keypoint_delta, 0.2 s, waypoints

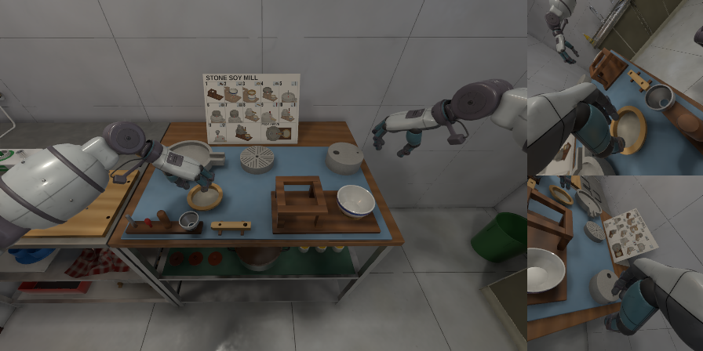R 416 449 560, 16 97 20, -77 -1 64, 46, tips 22 25 153, 30 91 155, 6 92 155. L -229 543 479, 2 96 27, -100 1 5, 39, tips 22 -29 153, 30 -88 154, 6 -88 154. Base. Head 0 46. Camera 634, 0 72 70, 100 0 0

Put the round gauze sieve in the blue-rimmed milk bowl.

R500500500t500499500i500501500m500501500 L473516503493500498502500502t500500500i500500500m500500500 B500500500
